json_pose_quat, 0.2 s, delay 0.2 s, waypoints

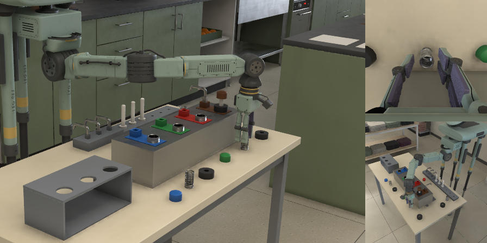R 837 247 51, 0 0 -100, 0 -100 0, 46. Base. Camera 1713 -1509 753, -51 80 -32, 83 56 5
{"arm": {"position": [0.837, 0.247, 0.051], "rotation": [0.001, 1.000, -0.001, 0.000], "gripper": 0.046}, "base": [0.000, 0.000, 0.000]}

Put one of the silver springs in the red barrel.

{"arm": {"position": [0.837, 0.246, 0.051], "rotation": [0.001, 1.000, -0.001, -0.001], "gripper": 0.020}, "base": [0.000, 0.001, 0.000]}
